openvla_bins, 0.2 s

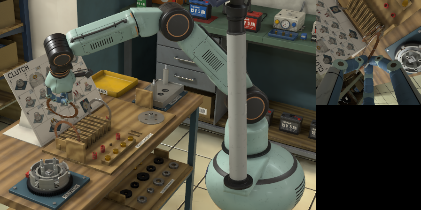R -314 -21 1718, -11 54 83, -23 80 -55, 1, tips 0 -10 147, 6 5 146, -6 5 146. Base. Camera 1049, 3 -89 -46

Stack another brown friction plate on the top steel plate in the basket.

127 155 110 153 115 124 0 128 128 128 128 128 128 128 128 128 128 128 128
